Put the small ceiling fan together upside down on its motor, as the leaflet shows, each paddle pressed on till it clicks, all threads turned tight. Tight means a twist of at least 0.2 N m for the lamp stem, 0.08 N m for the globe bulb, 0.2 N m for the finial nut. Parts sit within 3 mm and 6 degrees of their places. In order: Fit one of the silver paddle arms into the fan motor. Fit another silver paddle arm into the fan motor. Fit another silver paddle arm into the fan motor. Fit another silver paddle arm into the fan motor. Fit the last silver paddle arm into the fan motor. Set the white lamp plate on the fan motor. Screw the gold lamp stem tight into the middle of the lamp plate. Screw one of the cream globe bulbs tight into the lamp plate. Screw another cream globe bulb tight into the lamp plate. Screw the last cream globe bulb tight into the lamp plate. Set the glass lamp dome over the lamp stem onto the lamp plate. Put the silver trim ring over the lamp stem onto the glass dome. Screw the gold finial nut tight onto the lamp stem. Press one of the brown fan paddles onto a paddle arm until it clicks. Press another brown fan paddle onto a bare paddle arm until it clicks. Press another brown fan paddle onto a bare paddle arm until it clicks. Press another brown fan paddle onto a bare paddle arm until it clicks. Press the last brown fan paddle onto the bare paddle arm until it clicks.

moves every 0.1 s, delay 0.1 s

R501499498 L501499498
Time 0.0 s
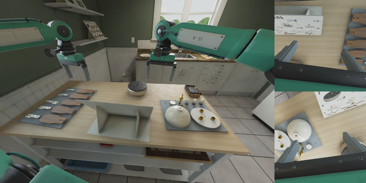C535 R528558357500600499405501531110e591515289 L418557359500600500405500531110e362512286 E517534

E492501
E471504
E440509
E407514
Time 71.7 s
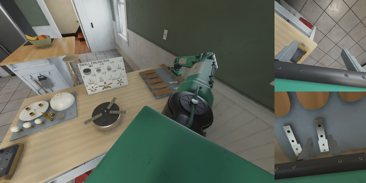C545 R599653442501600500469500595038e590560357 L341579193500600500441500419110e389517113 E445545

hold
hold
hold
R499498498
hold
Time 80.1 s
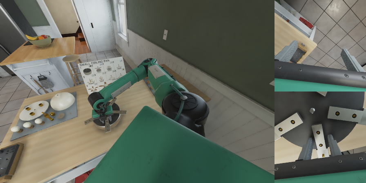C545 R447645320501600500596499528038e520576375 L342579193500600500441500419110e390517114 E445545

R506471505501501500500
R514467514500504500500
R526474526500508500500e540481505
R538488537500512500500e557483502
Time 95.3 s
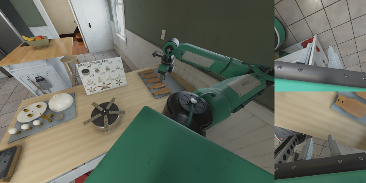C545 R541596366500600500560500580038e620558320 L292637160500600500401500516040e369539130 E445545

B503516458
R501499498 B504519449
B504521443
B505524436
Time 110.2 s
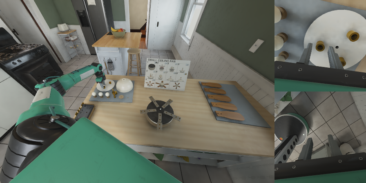C545 R641596193500600500585500447038e603558109 L413656422500600501506499600040e384584335 E530545

L500507499
hold
hold
L500498499500500500460
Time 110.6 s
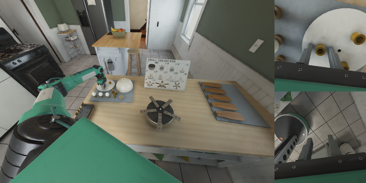C545 R641596193500600500585500447038e602558109 L414661422500600501506499600040e385586335 E530545

hold
hold
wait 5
L500499500
hold
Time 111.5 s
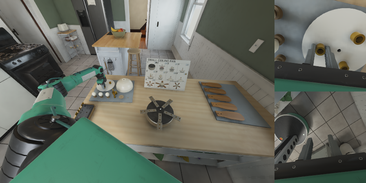C545 R641596193500600500585500447038e602558109 L414660422500600500506500600023e385586335 E530545

hold
hold
L500488499
L500475499
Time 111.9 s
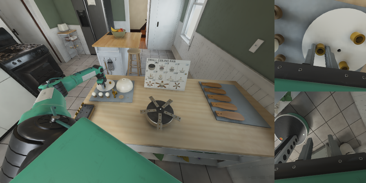C545 R641596193500600500585500447038e602558109 L414659422500600500506500600023e385585335 E530545

L503459497e491482499
L507450493
L516447487501501500500
L526451480
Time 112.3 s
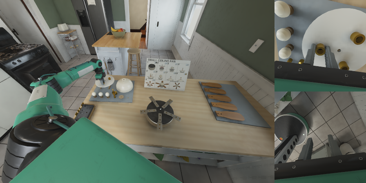C545 R641596193500600500585500447038e602558109 L418640419500600501507499600023e380578333 E530545

L535462473500501500500
L542473469500502500500
L546482467500502500500
L548488465500502499500
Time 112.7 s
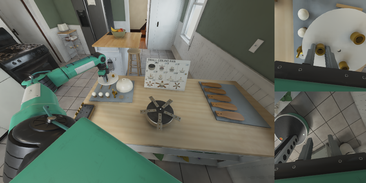C545 R641596193500600500585500447038e603558109 L432628408500600501509499600023e378575332 E530545

L549494463500502499500
L549498464e509506507
L549500464499502500500e513508510
L549501464
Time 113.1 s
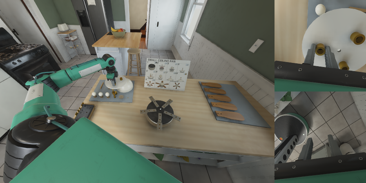C545 R641596193500600500585500447038e602558110 L456626391500600500512500599023e381577335 E530545

L549501465500502499500
L549501464501502499500
L548501464500502500500
L548501464500502500500
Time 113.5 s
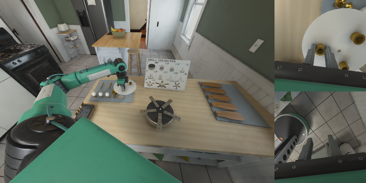C545 R641596193500600500585500447038e602558109 L474627377500600501514499599023e388582338 E530545

L548501464500502499500
L547500465500502499500
L547500465500502500500
L548500464500502500500e544513515
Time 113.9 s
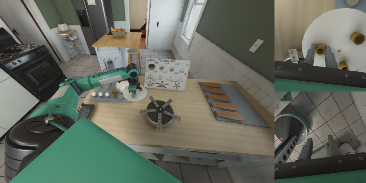C545 R641596193500600500585500447038e602558109 L495628362500600500517500599023e402590345 E530545

L548501464500502499500e544502516
L548500465501502499500e545493517
L548500464500502499500e549495514
L547500465500502499500e551500510
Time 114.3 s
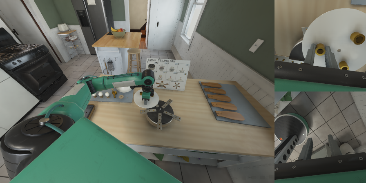C545 R641596193500600500585500447038e602558109 L519629344500600501520499598023e428592353 E530545

L542500468500502500500e548494509
L537500472e544494506
L530499477500501499500e536499501
L520499484
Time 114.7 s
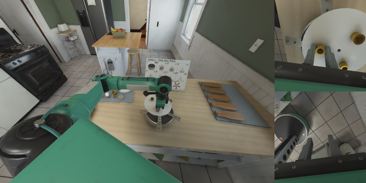C545 R641596193500600500585500447038e602558109 L534630332499600500522500598023e443591355 E530545

L510499491
hold
hold
hold
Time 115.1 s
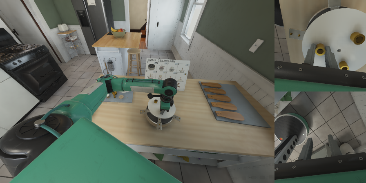C545 R641596193500600500585500447038e602558109 L538630329500600500522500598023e450592354 E530545

L498498500501500500500
hold
L498502499
L498509499501501500500
L497513500
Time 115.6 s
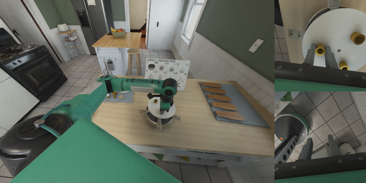C545 R641596193500600500585500447038e602558109 L538631329499600501522499598023e450592354 E530545

L497513500
L498511499
L499510499
L499508500
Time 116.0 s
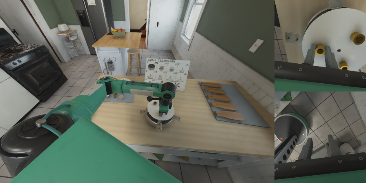C545 R641596193500600500585500447038e602558109 L538637329499600501523499597023e449595353 E530545

L499508500
L498505500501500499500
hold
hold
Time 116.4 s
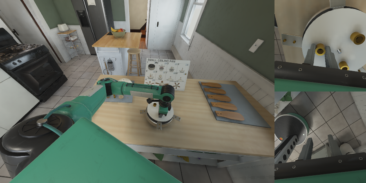C545 R641596193500600500585500447038e602558109 L538641329500600502523499597023e448596352 E530545

L499500500
hold
L499500500500500500517
hold
L499500499
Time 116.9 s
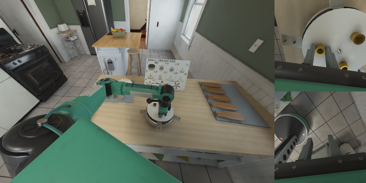C545 R641596193500600500585500447038e602558110 L538641329500600501523499597036e448597352 E530545

hold
L499493499
L498481500
L493471503
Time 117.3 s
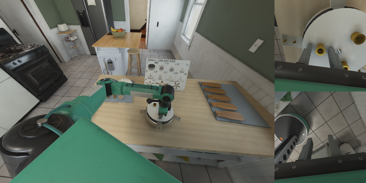C545 R641596193500600500585500447038e602558110 L538639329500600501523499597040e449595353 E530545

L485467508500499500500
L473473517500497500500
L458487526500495500500
L449497531500494500500
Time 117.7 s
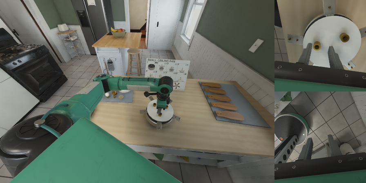C545 R640596193500600500585500447038e601558110 L532628333500600501521499598040e442590355 E530545

L446500533500494500500
L447500533500494500500e444486491
L448500532500494500500
L449500532500494500500
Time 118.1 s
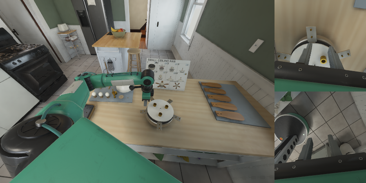C545 R641596193500600500585500447038e602558109 L507627349500600501511499599040e412584351 E530545

L448500532500494501500
L448500533500494501500
L448500532500494500500
L448500533500494500500
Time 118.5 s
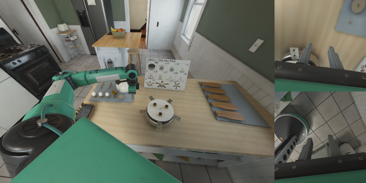C545 R641596193500600500585500447038e602558110 L488627362500600501503499600040e397579345 E530545

L448500533501494500500
L449500532500494500500e472483481
L449500532500494500500
L451502531501494500500
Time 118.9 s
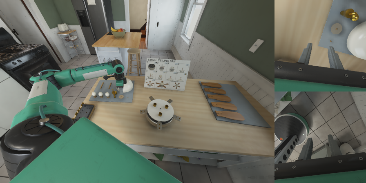C545 R641596193500600500585500447038e602558110 L466628377500600500493500600040e382573336 E530545

L455506527500495500500
L464510522500496500500
L475513516
L485511509501498501500
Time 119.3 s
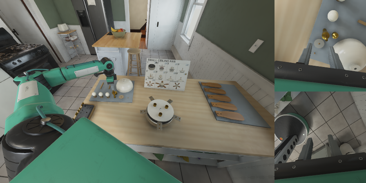C545 R641596193500600500585500447038e603558110 L445632391501600500485500599040e374569330 E530545

L494505503
hold
hold
L502508498
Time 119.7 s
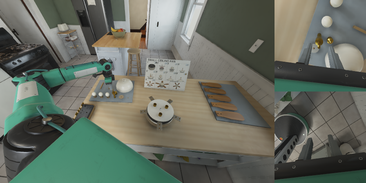C545 R641596193500600500585500447038e602558110 L443634393500600501484499599040e374569330 E530545

L503518499500499500500
L504524499499498500500
L504525499499498500500
L503524499500499500500
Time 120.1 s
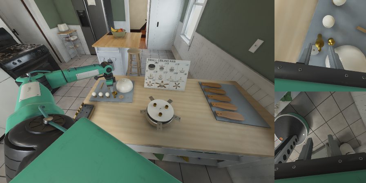C545 R641596193500600500585500447038e602558110 L444641393500600500482500598040e375572331 E530545

L501520499
L500516499
L500513498
L500507499
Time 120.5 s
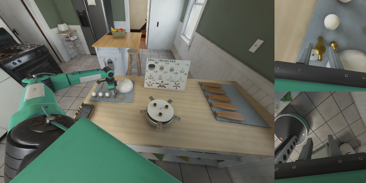C545 R641596193500600500585500447038e602558110 L445650392500600500481500598040e377575332 E530545

hold
hold
L499499499500500500460
hold
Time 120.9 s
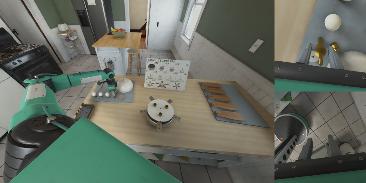C545 R641596193500600500585500447038e602558110 L445652392500600500482500598040e377576332 E530545

hold
hold
hold
hold
L500488499
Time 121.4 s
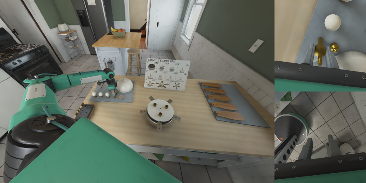C545 R641596193500600500585500447038e602558110 L445652392500600500482500598025e377576332 E530545

L502476498500498500500
L511467493500492500500
L522463487500486500500e503492505
L535469480500478500500
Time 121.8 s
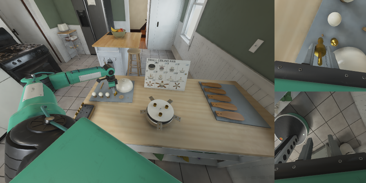C545 R641596193500600500585500447038e603558109 L448642390500600500473500596025e377574332 E530545

L545477476500471500500
L550482474500468500500
L550483474500468500500
L550483473500468499500
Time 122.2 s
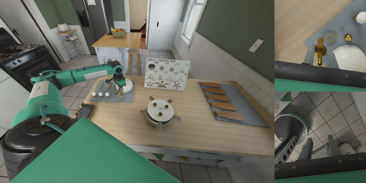C545 R641596193500600500585500447038e602558110 L468632380499600501435499576025e383575337 E530545

L549482473500467499500e533510520
L548482473499467500500e536508521
L549482473499468500500
L549483474500468499500
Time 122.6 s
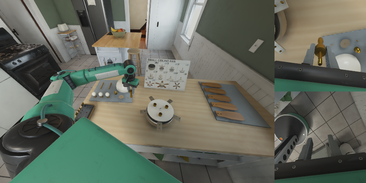C545 R641596193500600500585500447038e602557110 L489624368499600500407499537025e397579346 E530545

L549483474500468499500
L549484473500467500500e548504517
L550486473500467500500e551494517
L550491473500467499500e550486515
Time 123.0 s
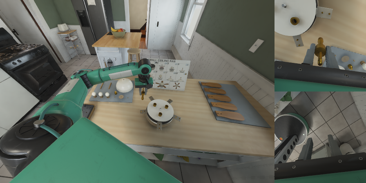C545 R641596193500600500585500447038e602558109 L511617356499600501401499488025e418583353 E530545

L550496473500467499500e551490511
L546502475500469499500e548500506
L540506478500473499500e544508501
L531506482500479500500
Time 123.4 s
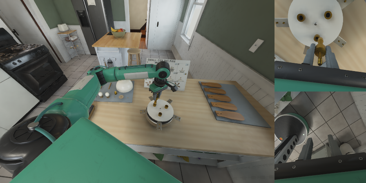C545 R641596193500600500585500447038e602558110 L535617344499600501420500440025e444580358 E530545

L521504487500485500500
L510502493500492499500
L502500498500497499500
hold
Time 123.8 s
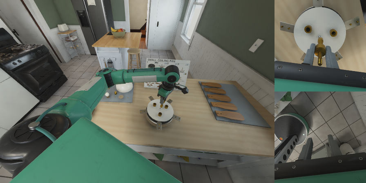C545 R640596193500600500585500447038e602558110 L541619340499600501430500429025e451582357 E530545

hold
hold
hold
L498499499
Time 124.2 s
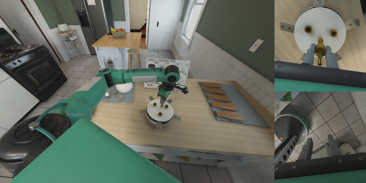C545 R641596193500600500585500447038e602558109 L541619340499600501430500429025e451582357 E530545

L497500500
L497500500
hold
hold
